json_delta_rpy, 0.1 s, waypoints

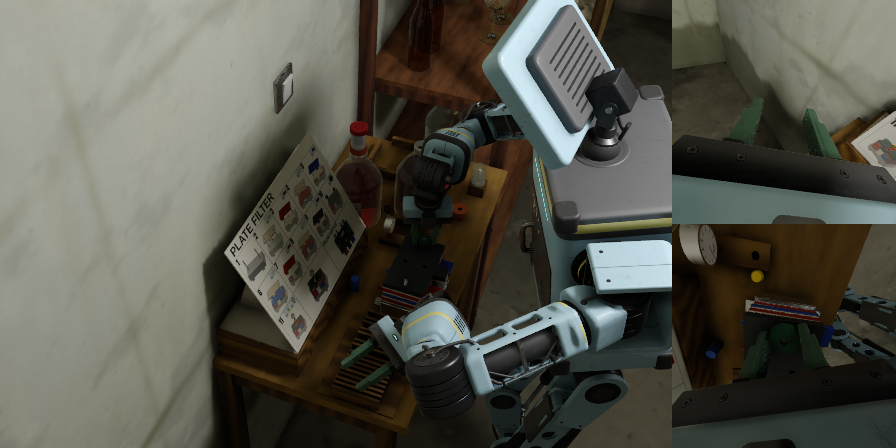R 293 -221 124, 0 0 -100, -100 -5 0, 35. L 450 220 190, 80 47 -38, 50 -86 0, 50. Base. Camera 447 1157 1544, 3 -71 -71, -100 -4 0

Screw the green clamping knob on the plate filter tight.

{"right": {"position": {"x": 1.1, "y": 0.5, "z": 0.1}, "rotation": {"roll": -0.2, "pitch": 0.4, "yaw": -0.3}, "grip": 0.24}, "left": {"position": {"x": 0.3, "y": -0.9, "z": -0.3}, "rotation": {"roll": 0.0, "pitch": 0.0, "yaw": -0.2}}, "base": {"forward": -0.2, "left": 0.1, "turn_left": 0.0}}
